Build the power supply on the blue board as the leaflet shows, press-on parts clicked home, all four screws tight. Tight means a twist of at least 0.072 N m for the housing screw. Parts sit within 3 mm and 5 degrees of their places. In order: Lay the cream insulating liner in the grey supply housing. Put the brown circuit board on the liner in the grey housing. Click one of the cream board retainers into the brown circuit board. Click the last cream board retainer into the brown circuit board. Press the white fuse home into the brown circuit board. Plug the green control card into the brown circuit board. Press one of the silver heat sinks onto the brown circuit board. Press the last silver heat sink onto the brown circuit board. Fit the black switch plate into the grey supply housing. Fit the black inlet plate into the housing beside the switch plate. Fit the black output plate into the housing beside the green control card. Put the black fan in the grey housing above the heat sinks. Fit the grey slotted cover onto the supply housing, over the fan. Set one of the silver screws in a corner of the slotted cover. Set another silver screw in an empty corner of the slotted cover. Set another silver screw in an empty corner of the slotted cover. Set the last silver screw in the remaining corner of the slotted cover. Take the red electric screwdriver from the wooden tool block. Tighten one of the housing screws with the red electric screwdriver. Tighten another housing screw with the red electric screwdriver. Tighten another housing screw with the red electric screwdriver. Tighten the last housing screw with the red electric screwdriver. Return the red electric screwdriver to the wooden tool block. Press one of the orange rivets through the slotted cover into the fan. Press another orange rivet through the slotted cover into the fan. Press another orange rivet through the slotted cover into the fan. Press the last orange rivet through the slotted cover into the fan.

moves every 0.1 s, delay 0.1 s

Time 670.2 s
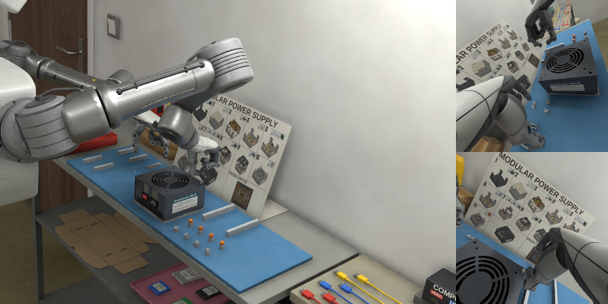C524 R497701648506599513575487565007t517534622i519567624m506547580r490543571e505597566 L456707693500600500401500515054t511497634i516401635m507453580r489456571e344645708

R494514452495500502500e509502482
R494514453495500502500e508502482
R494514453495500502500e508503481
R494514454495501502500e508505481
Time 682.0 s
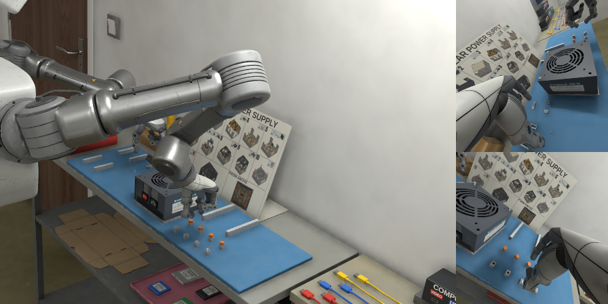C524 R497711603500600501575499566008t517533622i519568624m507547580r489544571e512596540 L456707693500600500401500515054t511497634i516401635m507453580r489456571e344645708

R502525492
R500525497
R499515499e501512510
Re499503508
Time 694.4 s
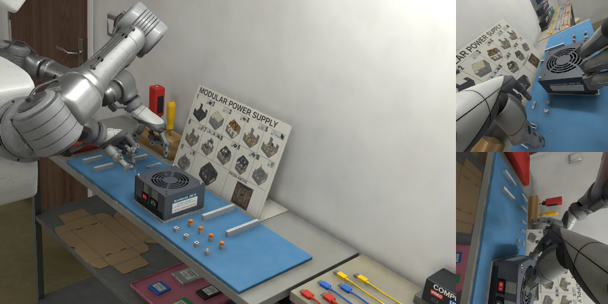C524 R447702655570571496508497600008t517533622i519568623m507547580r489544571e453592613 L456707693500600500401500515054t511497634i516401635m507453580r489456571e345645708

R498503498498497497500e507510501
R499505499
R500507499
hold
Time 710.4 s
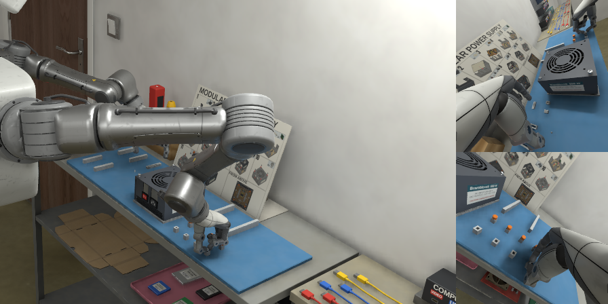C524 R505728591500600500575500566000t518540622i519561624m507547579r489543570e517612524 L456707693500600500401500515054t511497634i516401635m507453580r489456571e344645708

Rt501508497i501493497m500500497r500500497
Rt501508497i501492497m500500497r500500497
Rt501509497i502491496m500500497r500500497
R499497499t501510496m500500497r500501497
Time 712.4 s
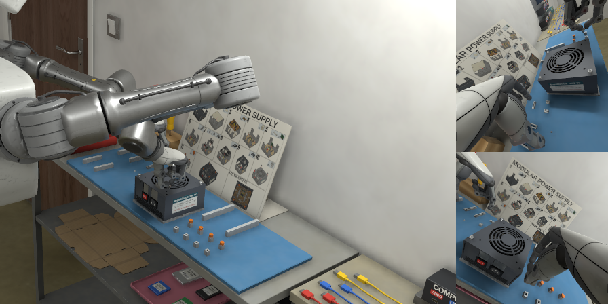C524 R475701629506599513575487565000t518543622i519560624m507549568r489547560e509604562 L456707693500600500401500515054t511497634i516401635m507453580r489456571e344645708

R500510499t500505498i501493497
R500502498t500503498i501496498r500500501
Rt500503499m500499502r500499502
Rt500503499
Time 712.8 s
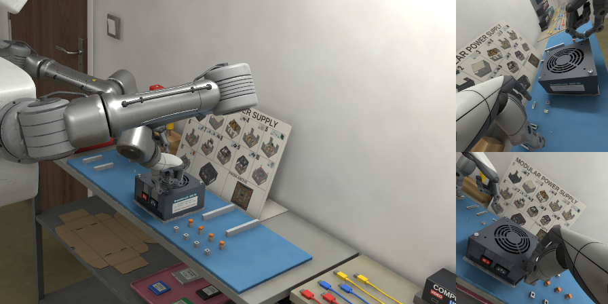C524 R474706630506599514575487565000t518542622i519560624m507549568r489547560e508608565 L456707693500600500401500515054t511497634i516401635m507453580r489456571e344645708

Rt499503499m500499502r500499502
hold
Rt499504499m500500501
Rt499504498m500500501
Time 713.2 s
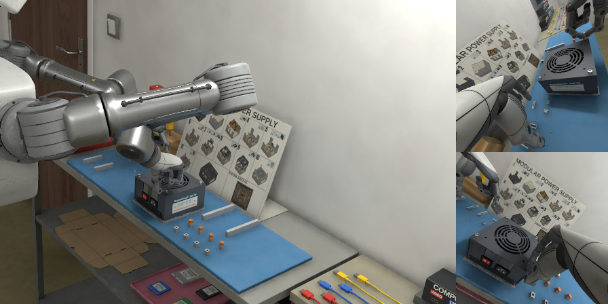C524 R474706630506599514575486565000t518542622i520560624m507548570r489546563e508608565 L456707693500600500401500515054t511497634i516401635m507453580r489456571e344645708

R500499498
Rt499504498
Rt499504498i500496498
Rt499504498m500500499
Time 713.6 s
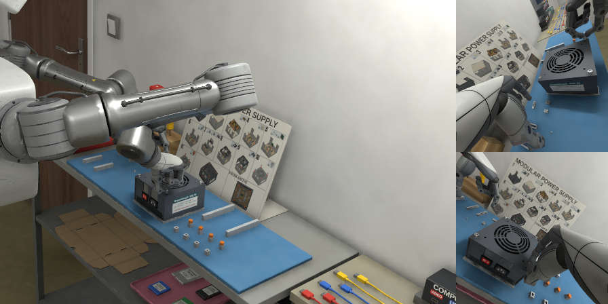C524 R474706630506599514575486565000t518542622i520560624m507548571r489546563e508608565 L456707693500600500401500515054t511497634i516401635m507453580r489456571e344645708

Rt499505498i500495498r500500499
Rt500505498
R500500499t500505498
R499501499t500505499
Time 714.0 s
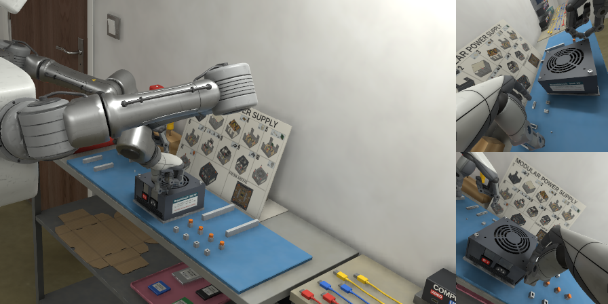C524 R474706630506599514575486565000t518542622i519560624m507548570r489546562e508608565 L456707693500600500401500515054t511497634i516401635m507453580r489456571e344645708

R499502499t499505499
R500502499t499505499m500501499
R500502499t499503498i501496498m500501500
R500502498t499503498m500500501
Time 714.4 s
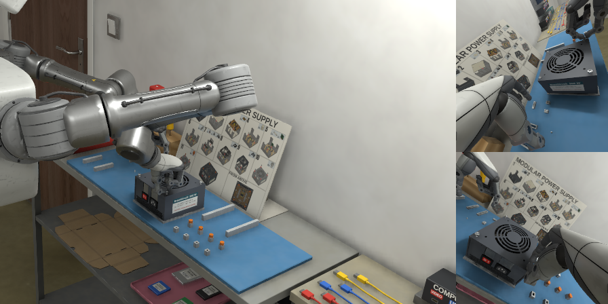C524 R474707630506599514575486565000t518542622i519560624m507548570r489545562e508609565 L456707693500600500401500515054t511497634i516401635m507453580r489456571e344645708

R500502498t499503498r500500501
Rt499504499
Rt499504499m500500501
Rt499504499
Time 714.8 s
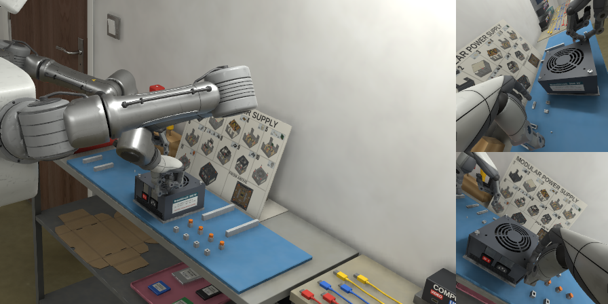C524 R474708629506599514575486565000t518542622i519559624m507548570r489545563e509610565 L456707693500600500401500515054t511497634i516401635m507453580r489456571e344645708

R500500499t499504498
Rt499504498
Rt499503499i500497499
Rt500501500i500499500
Rt500500501i500501500
Rt500499500
Ri500502500
Rt500498499i500502500
Rt499496500i499504500m500500501r500500501
Rt499494500i499506500m500500502r500499504
Rm500500502r500499505
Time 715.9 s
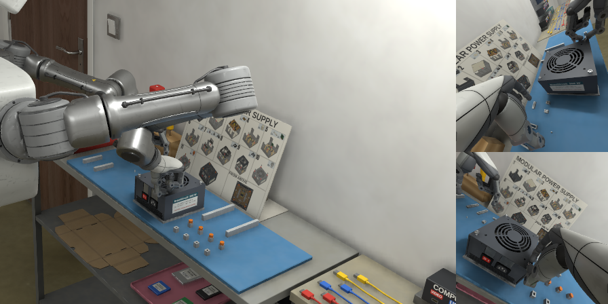C524 R474708630506599514575486565000t518539622i519563624m507548572r489545564e509610565 L456707693500600500401500515054t511497634i516401635m507453580r489456571e344645708

Rm500500502r500499505
R499498499m500500502r500499504
R499494499m500500502r500499503
R499488499m500500502
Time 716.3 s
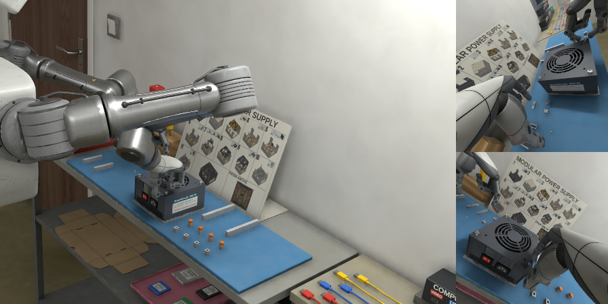C524 R474708630506599514575486565006t517535622i518567624m507548574r489544570e509610565 L456707693500600500401500515054t511497634i516401635m507453580r489456571e344645708

R500482499m500500502r500500501
R500480498m500500502
R500487498m500500502
Rm500500502
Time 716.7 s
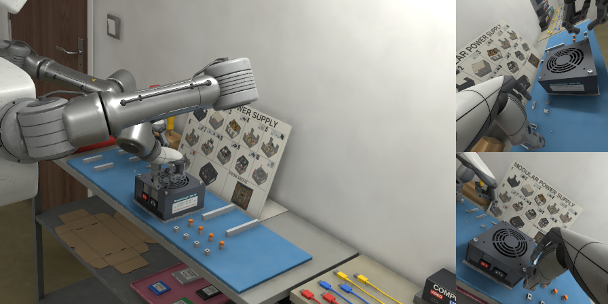C524 R474701629506599514575486565006t517535622i518567624m507548577r489544571e508605563 L456707693500600500401500515054t511497634i516401635m507453580r489456571e344645708

R500499499m500500502
Rm500500502
hold
Rm500500502 Lt500501500i501498501m500500505r500501501
Lt499505501i503493501m499497522r500502514
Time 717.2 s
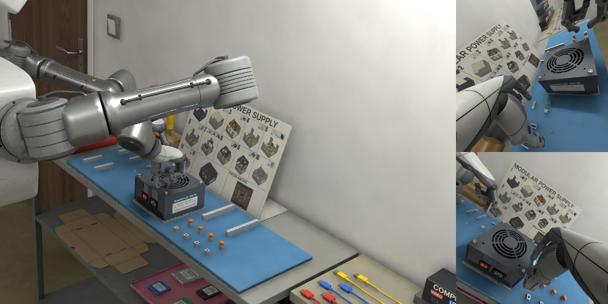C524 R474700630506599514575486565006t517535622i518567624m507547579r489544571e508604563 L456707693500600500401500515054t511497634i516401635m507453580r489456571e344645708

Lt498510500i506489500m498476545r499492540
Lt498511499i507490499m499443548r497452557
Lm501440531r499433544
Lr501443518
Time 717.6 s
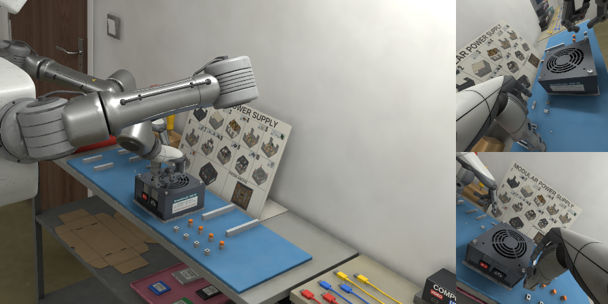C524 R474700630506599514575486565006t517535622i518567624m507547580r489544571e508604563 L456707693500600500401500515080t509507634i522390635m505430626r488447614e344645708

Li501499500m501483500r501477501
Lr501489498
R502500498500498500500 L499497501501501500500t500497501i500504501m500502500r500499499
R512501494498492500500 L497486516505505498500t501493501i500507501m500507500r500503499
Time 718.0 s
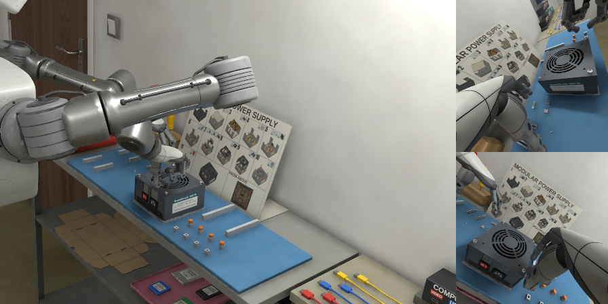C524 R474700629506599514575486565006t517535622i518567624m507547580r489544571e508604563 L456707693500600500401500515104t509510633i525387635m507388635r489392632e344645708

R524503489496486500500 L495473531509509496500t502490501i500510500m500510500r500509500
R531503486495483501500 L494466539510511495500t502490500i500510500m500511500r500510500
R532503485495483501500e507483462 L494466540511511494500t501491500i500510500m500511500r500511500
R532503486495482501500e503482468 L493467542511511494500t501491500i500510500m500511500r500511500
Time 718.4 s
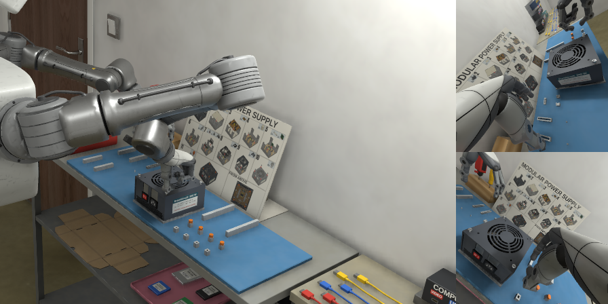C524 R482702626504599510563490577006t517535622i518567624m507547580r489544571e511600551 L455699705506599509404503526085t510500634i525399636m506398635r489398631e341638709

R531504487495482501500e500482475 L493467542511511495500t501491500i500509500m500505500r500505500
R531504488495482501500e497481484 L493467542511511495500t500498500i500503500m500505500r500504500
R529503488496484501500e494479494 L493467541511511495500t500498500i500502500
R518501492498490501500e495485500 L493467541511511495500t500501500i500500499m500501500r500502500
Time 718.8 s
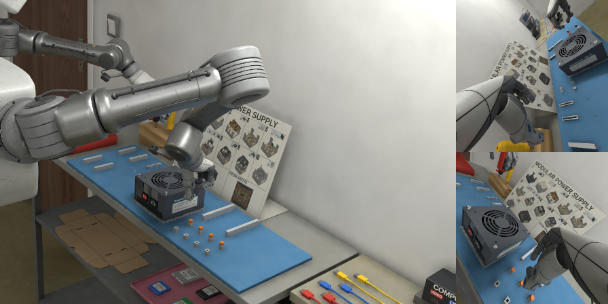C524 R495704620501600502541497591006t517535622i518567624m507547581r489544571e511592540 L453685723517596523410506542065t512490634i525410636m506408636r489407631e337630710

R507499496e497494503 L492467541511511495500t500494500i500504500m500501500
Re499499504 L492467541511511495500t500501500i500501500
L493467541512511495500t500498500
L493467542512511494500i500499500
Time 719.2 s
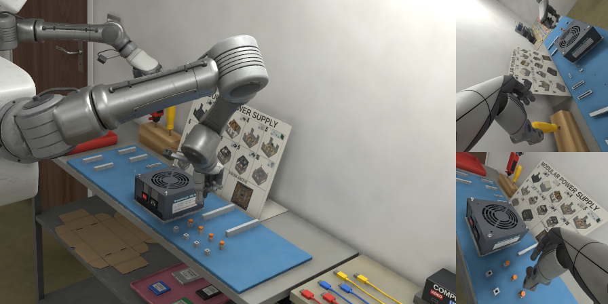C524 R500704618500600501533499595006t517535622i518567624m507547581r489544571e510588539 L452671741529590533418506557061t512488634i525412636m506410636r489409631e336625710

L493469542511511495500
L494476538510510496500
L495486531509509496500
L496500522507506497500
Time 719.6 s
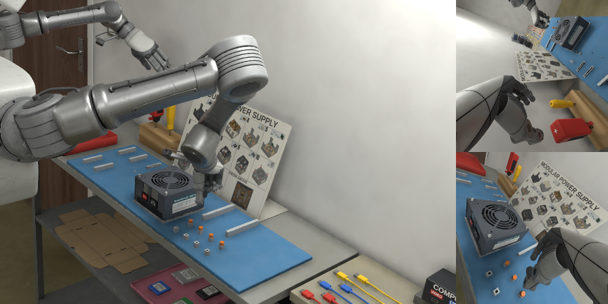C524 R500704618500600501533500594006t517535622i518567624m507547581r489544571e510588539 L450659760543581540429503570061t512488634i525411636m506410636r489409631e341625710

L497512513505503498500
L498524505
L499531500e504512500
L500522498e504507500
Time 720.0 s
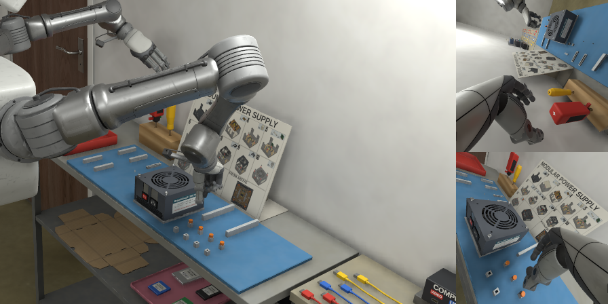C524 R500704618500600501533500594006t517535622i518567624m507547581r489544571e510588539 L450663767548577543433500575061t512488634i525411636m506410636r489409631e344629710

Le504503500
hold
hold
hold
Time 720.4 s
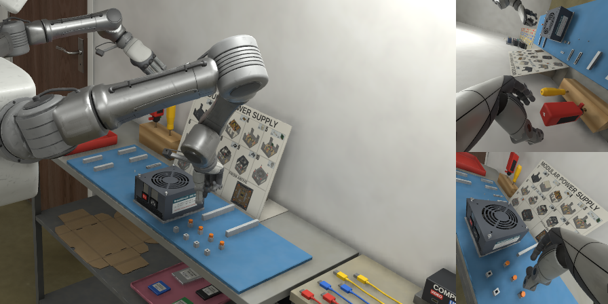C524 R500704618500600501533500594006t517535622i518567624m507547581r489544571e510588539 L450669767548576543433500574061t512488634i525411636m506410636r489409631e343630710

hold
hold
L500498498
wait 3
L500508499
L501517499500501500500
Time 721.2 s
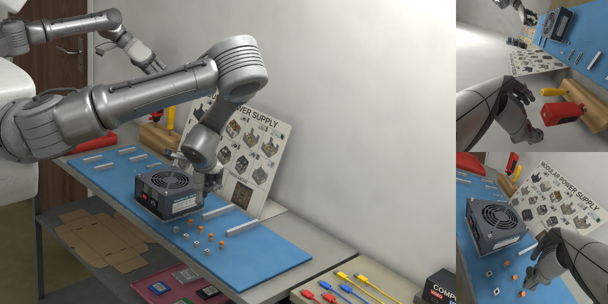C524 R500704618500600501533500594006t517535622i518567624m507547581r489544571e510588539 L450669767548576543433500574061t512488634i525411636m506410636r489409631e344630710

L501523499
L501522499
L501521499501501501500
L501519498
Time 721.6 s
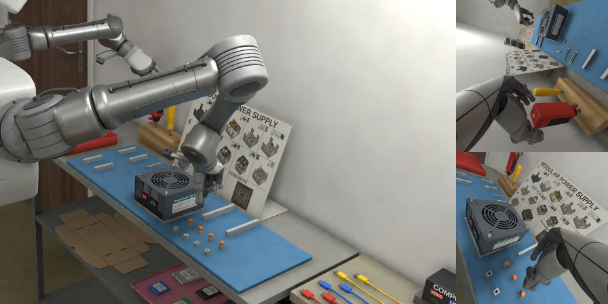C524 R500705618500600501533500594006t517535622i518567624m507547581r489544571e510588539 L450678767548577542434500575061t512488634i525411636m506410636r489409631e345635710

L500518498
L500516498
L499509498
hold
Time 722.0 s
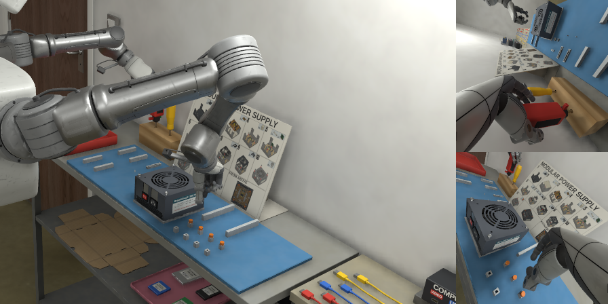C524 R500704618500600501533500594006t517535622i518567624m507547581r489544571e510588539 L451686767548577542435499576061t512488634i525411636m506410636r489409631e346639709

hold
hold
Li500501500m500502500r500502500
Lt501496500i500505500m500505500r500505500
Lm500505500r500505500
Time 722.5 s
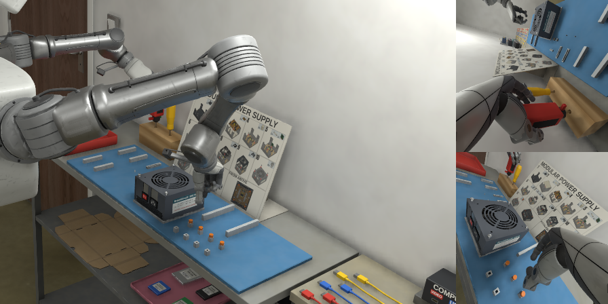C524 R500704618500600501533500594006t517535622i518567624m507547581r489544571e510588539 L450687767548577543435499576061t512488634i525411636m506410636r489410631e346640709

Lt501496500i500505500m500505500r500505500
Lt501496500i500505500m500505500r500505500
Lt501496500i500505500m500506500r500505500
Lt501496500i500506500m500506500r500505500
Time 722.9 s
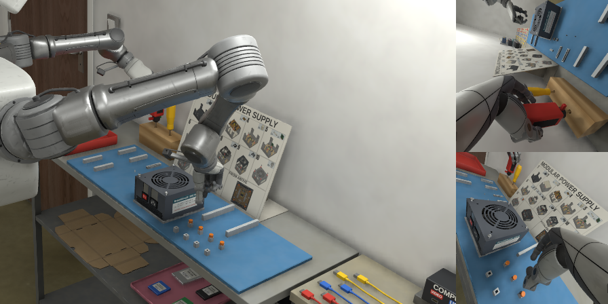C524 R500704618500600501533500594006t517535622i518567624m507547581r489544571e510588539 L451687767548577543435499576050t513483634i525417636m506417636r489416631e346640709

Lt501495500i500506500m500506500r500505500
Li500506500m500506500r500505500
Lt500499500i500503500m500506500r500505500
Lt500493499i500504499m500502499r500507500
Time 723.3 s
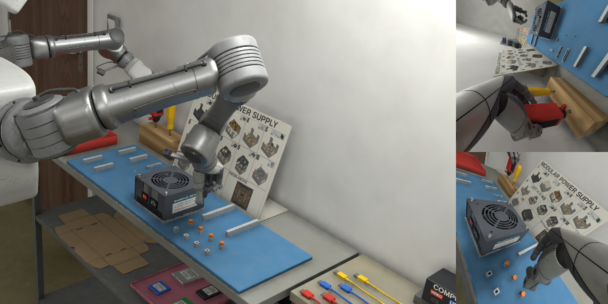C524 R500704618500600501533500594006t517535622i518567624m507547581r489544571e510588539 L451687767548577543435499576040t514480634i525423636m506424636r489423631e346640709

L500499499t502480496i499510498m500504498
Lt503467491i499516496m500507497r500504499
Lt503465490i498517495m500508497r500506498
Lt504465489i498519494m500510497
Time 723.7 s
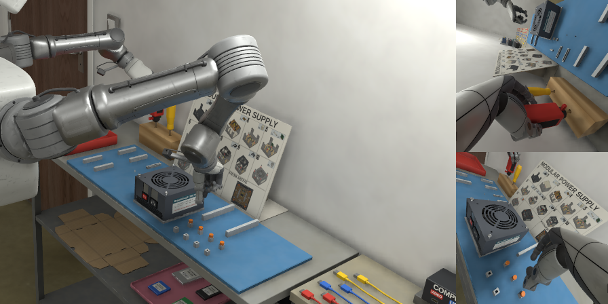C524 R500704618500600501533500594006t517535622i518567624m507547581r489544571e510588539 L451687767548577543435499576036t514478634i525425636m506425635r489426632e347640709

Lt503466489m500511497r500506498
Lt503466489
Lt503466489
L499498498t503466489r500505499
L499494498t503466489
L500488498t503466489
L500479498t503466489
L499472498t503466489r500506498e503486501
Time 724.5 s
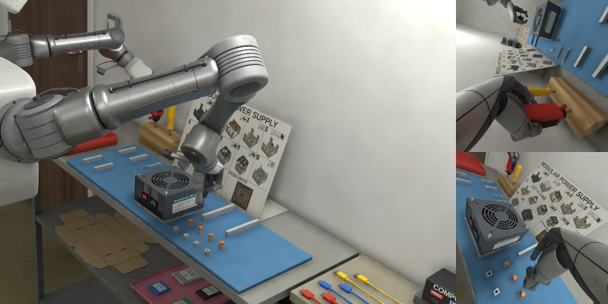C524 R500705618500600500533500594006t517535622i518567624m507547581r489544571e510588539 L451685767548577542435499576036t514478634i524425636m507425636r489426632e346639709

L499468498t503466489e505483502
L500468497t503466489
L500468498t503466489
L500468498t503466489r500505499
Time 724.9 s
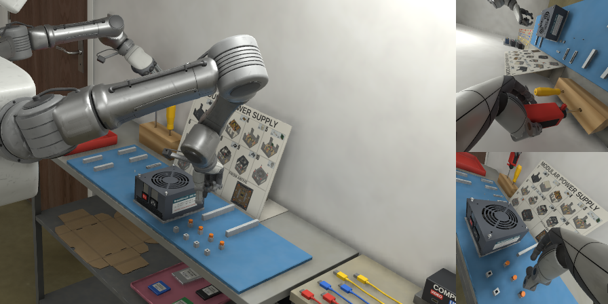C524 R500704618500600501533500594006t517535622i518567624m507547581r489544571e510588539 L451674767548577543435499576036t514478634i524425636m507425636r489426631e345633710

L499467497t503466489
L497468494t503466489
L492474486500501499500t503466489r500506498
L486483478t503466489e478492499
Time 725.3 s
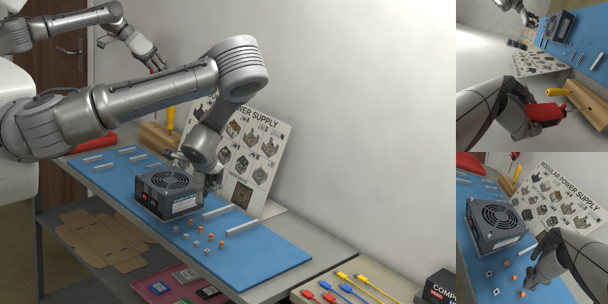C524 R500705618500600500533500594006t517535622i518567624m507547581r489544571e510588539 L450661767548577543435499576036t514478634i524425636m507425636r489426632e345627710

L480491470500502500500t503466489e469493498
L478495466500502500500t503466489e467494497
L482497467499503500500t503466489r500505499e472496495
L489498470499503500500t503466489
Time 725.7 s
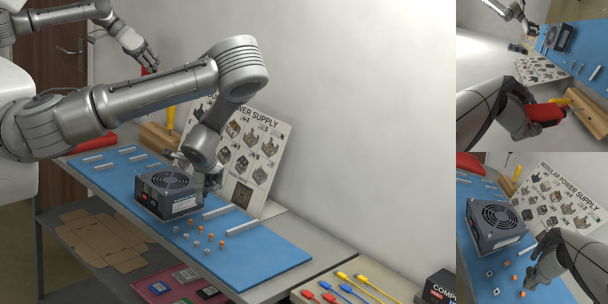C524 R500704618500600501533500594006t517535622i518567624m507547581r489544571e510588539 L443657756549576542436499577036t514478634i524425636m507425636r489426631e331624709

L495497470500504500500t503466489
L500497468500505500500t503466489r500506498
L504497465500506500500t503466489
L508497461499507500500t503466489
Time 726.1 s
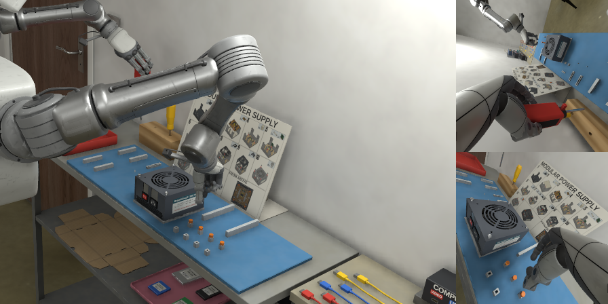C524 R500705618500600501533500594006t517535622i518567624m507547581r489544571e510588540 L440657744551577539440499580036t514478634i524425636m507425636r489426631e323622708

L512495458499508500500t503466489e505498501
L516494455500509500500t503466489r500505499
L521494453500511500500t503466489m499511496
L525494450500512499500t503466489
